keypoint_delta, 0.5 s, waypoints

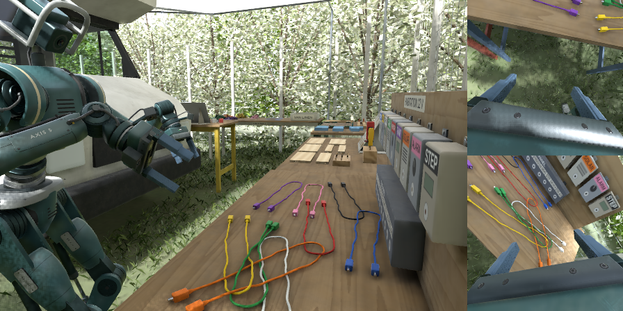R -119 156 661, 83 54 -11, 38 -71 -59, 110. L -180 225 1198, 43 88 -20, -41 0 -91, 110. Base. Camera 368, 0 18 98, 100 2 0

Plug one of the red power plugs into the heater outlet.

R496518502467496567422630471 L500500500
